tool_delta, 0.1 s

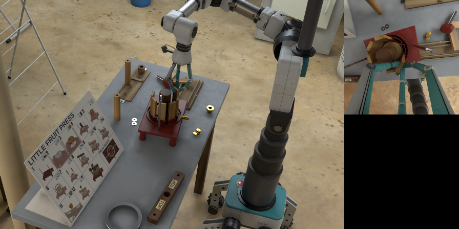R 105 1197 1532, -5 100 -3, 83 6 56, 5, tips 0 -13 199, 5 5 199, -5 5 198. Base. Camera 1378, 5 66 75, 100 -7 0

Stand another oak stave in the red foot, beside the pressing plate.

R500501508500500500495t500511496i489491495m510491495 B500500500
